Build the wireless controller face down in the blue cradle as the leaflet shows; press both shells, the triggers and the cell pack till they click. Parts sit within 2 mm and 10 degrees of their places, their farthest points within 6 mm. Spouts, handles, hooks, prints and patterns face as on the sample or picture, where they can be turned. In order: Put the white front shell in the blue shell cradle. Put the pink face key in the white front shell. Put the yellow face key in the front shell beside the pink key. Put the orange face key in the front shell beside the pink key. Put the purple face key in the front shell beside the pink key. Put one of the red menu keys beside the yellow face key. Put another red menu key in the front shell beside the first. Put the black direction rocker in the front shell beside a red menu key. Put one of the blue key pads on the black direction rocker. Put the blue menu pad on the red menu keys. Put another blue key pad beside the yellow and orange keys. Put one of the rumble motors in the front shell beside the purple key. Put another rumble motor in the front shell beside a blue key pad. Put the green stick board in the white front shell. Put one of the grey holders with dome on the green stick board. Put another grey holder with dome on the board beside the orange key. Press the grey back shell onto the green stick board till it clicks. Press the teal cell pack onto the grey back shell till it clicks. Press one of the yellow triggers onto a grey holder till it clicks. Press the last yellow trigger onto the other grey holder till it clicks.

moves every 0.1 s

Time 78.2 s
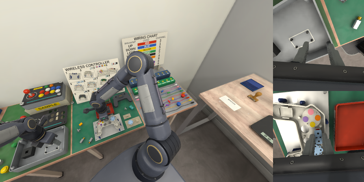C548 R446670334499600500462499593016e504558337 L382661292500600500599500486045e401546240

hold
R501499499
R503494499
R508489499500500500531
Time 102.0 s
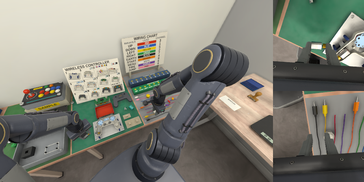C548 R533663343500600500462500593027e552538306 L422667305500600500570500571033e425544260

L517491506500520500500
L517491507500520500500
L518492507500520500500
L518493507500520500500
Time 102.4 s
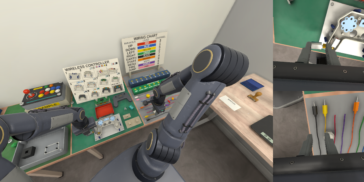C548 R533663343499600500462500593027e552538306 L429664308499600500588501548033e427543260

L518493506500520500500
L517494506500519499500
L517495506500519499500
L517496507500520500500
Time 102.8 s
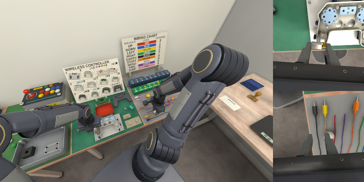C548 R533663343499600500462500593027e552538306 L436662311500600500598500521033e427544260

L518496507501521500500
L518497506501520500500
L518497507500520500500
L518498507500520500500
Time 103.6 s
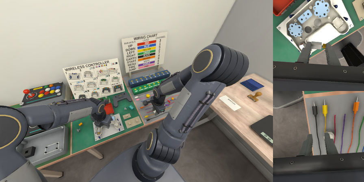C548 R533663343499600500462500593027e552538306 L451661318499600500593501465033e429547266

L518502507501520499500
L517503506500520499500
L517503507500520500500
L517504507500519500500
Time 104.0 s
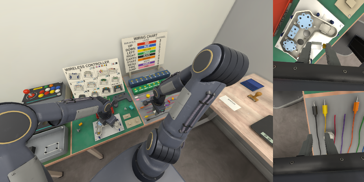C548 R533663343499600500462500593027e552538306 L458662321500600500580500439033e430550270

L518505506500520500500
L516506506500518500500
L514506505501516500500
L511507503501512500500
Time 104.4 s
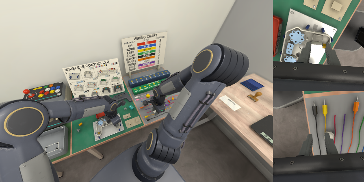C548 R533663343499600500462500593027e552538305 L465665324500600500562500422033e432553275

L506508502501507500500
L503506500500503500500
hold
L500500499
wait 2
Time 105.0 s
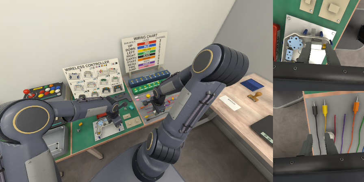C548 R533663343499600500462500593027e552538305 L466667324500600500559500419033e433555277

hold
hold
L499499498
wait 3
L500500499500502499500
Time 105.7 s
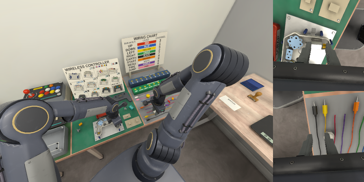C548 R533663343499600500462500593027e552538305 L466667324500600500559500419033e433555277

L500501499500505499500
L499502499500505499500
L500503499
L500504499
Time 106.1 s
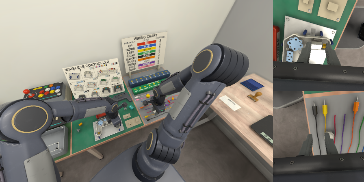C548 R533663343499600500462500593027e552538305 L465668324501600500554499416033e432556277

L500505499
L500504499
hold
hold
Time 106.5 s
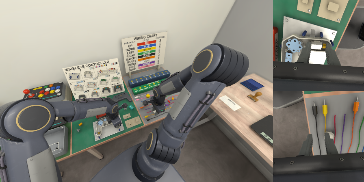C548 R533663343499600500462500593027e552538305 L465670324501600500554500416033e432557278

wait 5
L500499499500500500510
L500499499500500500505
hold
hold
hold
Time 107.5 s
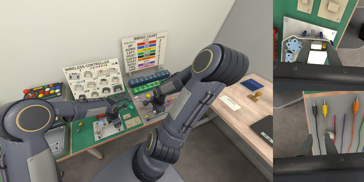C548 R533663343499600500462500593027e552538305 L466670324501600500554499416038e432557278

R496499500 L500497499
R491498502 L499493499
R479497506 L496488497501500499500
R467496510 L490485494502498498492
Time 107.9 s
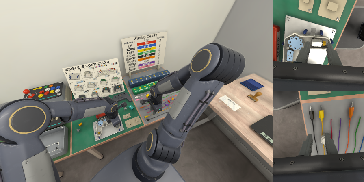C548 R527662345500600500462500593027e551538307 L465667324502600501554500416038e431555277

R455496513 L481485490503496497500
R447496516 L471487486503494495500
R443496518 L462489482504493493500
R442497518 L456490479505491492500
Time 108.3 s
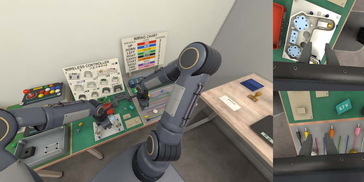C548 R506661352500600500462500593027e546542318 L452662318509599507562499421030e421550267

R442498518 L453490477507490492500
R444499518 L453492477507491493500
R444499518 L453494477507491493500
R443500518 L453495478507490493500
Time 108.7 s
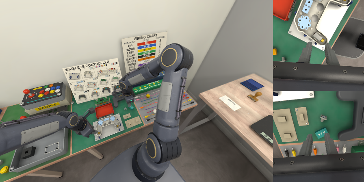C548 R482661360500600500462500593027e535549331 L433659309518597519572500431030e406546248

R444502517 L453497478507490493500
R444503518 L452498477507490493500
R443503518 L451500477508490493500
R444504518 L452501478508490494500
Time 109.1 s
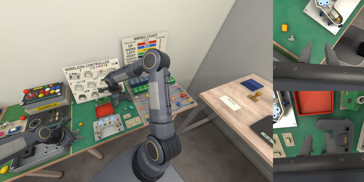C548 R459662368500600499462501593027e520558340 L413658300524592532581499442030e396547229

R444505518 L457503479507492495500
R444506519 L462503481507493496500
R448506517 L472503486505494497500
R453506516 L481502490503496498500
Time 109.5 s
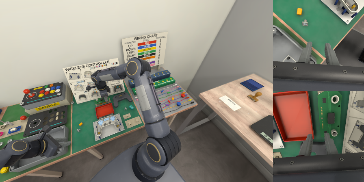C548 R437665375500600499462501593027e502570345 L399660294525587542586499450030e390552215

R464505513 L491501495502498499500
R476504508
R488501504
hold
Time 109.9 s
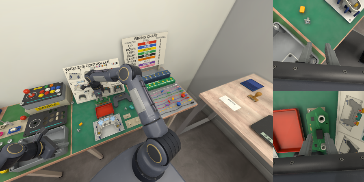C548 R427667378500600500462500593027e492578346 L397660293525586543587499451030e388553213

R500499501
hold
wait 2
R502499500 L501499500
R503499500 L502499501
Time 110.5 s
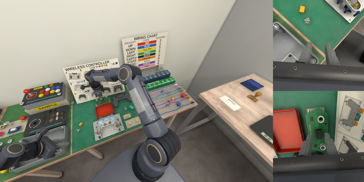C548 R427667378500600500462500593027e492578346 L397660293525586543587499451030e388553213

hold
hold
hold
R501504500
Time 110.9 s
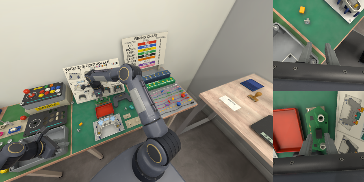C548 R428667379500600500462500593027e493578346 L398660293525586543587499451030e388553213

R501508501
R501511501
R500509500
R501507499
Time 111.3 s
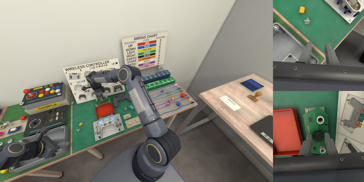C548 R428671379500600500462500593027e492580346 L398660293525586543587499451030e388553213

R501504499
hold
hold
R501499500500500500482
hold
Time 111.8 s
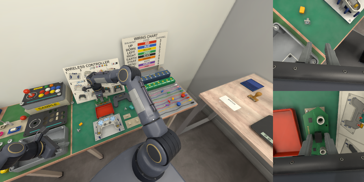C548 R428672379500600500462500593027e492580346 L398660293525586543587499451030e388553213

hold
hold
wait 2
R501498499500500500494
R501494499500500500504
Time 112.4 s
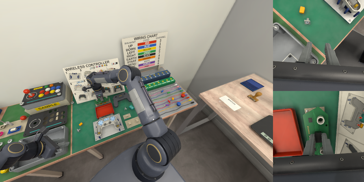C548 R428672379500600500462500593015e492580346 L398660293525586543587499451030e388553213

R500489499
R501481499
R502476497e506490498
R505478489e510486497
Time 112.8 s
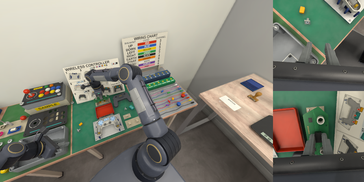C548 R428665378500600500462500593015e493577346 L398660293525586543587499451030e388553213

R509484480
R514488467
R518489457 L501499499
R521491449
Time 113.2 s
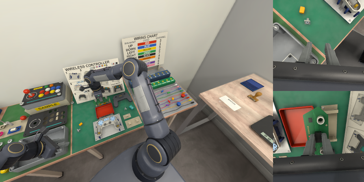C548 R433660366500600500462500593015e499567342 L398660293525586543587499451030e388553213

R522493446
R522497445
R522499445
R521502451
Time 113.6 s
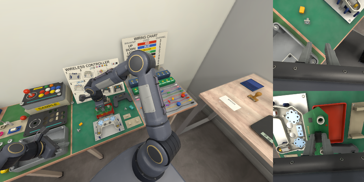C548 R441658344500600500462500593015e506555335 L398660293525586543587499451030e388553213

R518505459
R513511471
R507515482
R504514491
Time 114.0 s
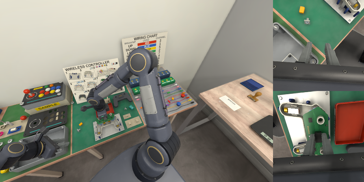C548 R447662332500600500462500593015e506552331 L398660293525586543587499451030e388553213

R502510497
R501505500
hold
hold
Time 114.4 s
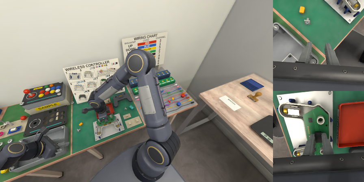C548 R447665331500600500462500593015e504553332 L398660293525586543587499451030e388553213

hold
R501500500
R502501500
R503503500501500501500
R503504500
R501505499
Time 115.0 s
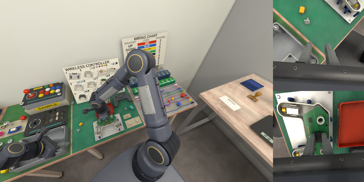C548 R447666331499600501462499593015e504553332 L398660293525586543587499451030e388553213

R501505499
R501505499
R501505499
R501504499
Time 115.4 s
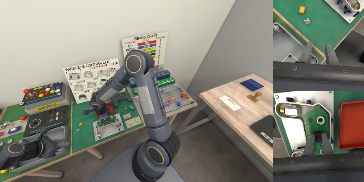C548 R447669331499600501462499593015e503554332 L398660293525586543587499451030e388553213

R501502500
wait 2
R501500500500500500510
R501500500500500500508
hold
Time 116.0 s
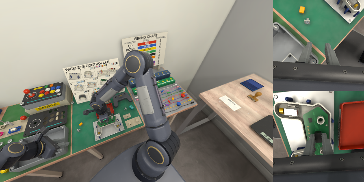C548 R447670331500600500462499593015e502554333 L398660293525586543587499451030e388553213

hold
hold
R500499500
R500497500
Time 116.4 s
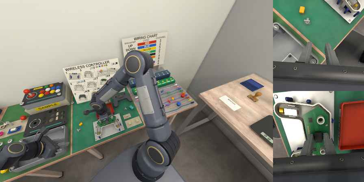C548 R447670331500600500462499593023e502554333 L398660293525586543587499451030e388553213

R501492499
R504487502500501499500
R508484506501502496500
R513486512503505493507e505497498
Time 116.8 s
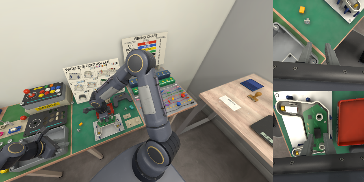C548 R449665332502600501464500593023e505553332 L398660293525586543587499451030e388553213

R519490517504508490500
R524495522504510487500
R527498525504511484500
R528502526504511483500
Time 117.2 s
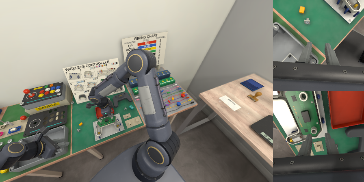C548 R457662341520598505476500597030e504553331 L398660293525586543587499451030e388553213

R528505527503512483500
R528507527503512484500
R529510526502512484500
R527513524501510484500
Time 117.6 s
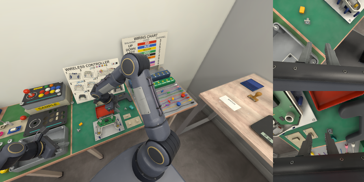C548 R469665352543590503493500600030e498558334 L398660293525586543587499451030e388553213

R524514523501510485500
R518512518501507489500
R514509512500505493500
R508505506500503496500
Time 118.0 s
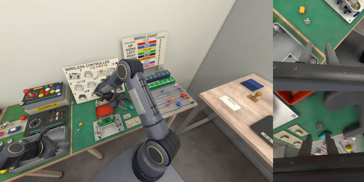C548 R477671360557582498504500600030e493566339 L398660293525587543587499451030e389553213

hold
hold
hold
R501505500
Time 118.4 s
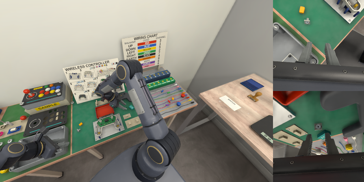C548 R477671360559581497505500600030e493567339 L398660293525586543587499451030e388553213

R501511500
R502515500
R501515500
R501511500
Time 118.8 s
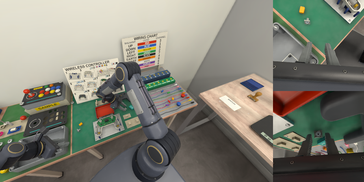C548 R477677361559581497505500600030e491571341 L398660293525586543587499451030e388553213

R501506500
R501502500500500500500
hold
hold
R500499499500500500483
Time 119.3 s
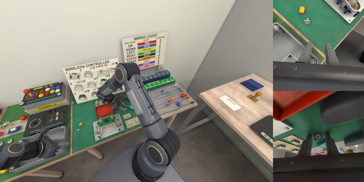C548 R477678361559581497505500600030e490572341 L398660293525586543587499451030e388553213

hold
hold
hold
hold
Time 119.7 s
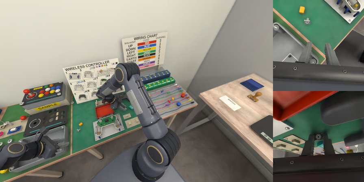C548 R477678361559581497505500600019e490572341 L398660293525586543587499451030e388553213

hold
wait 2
R501495499 L500499505
R501489498500501502500 L499499511
R498483497500504504500 L498500522
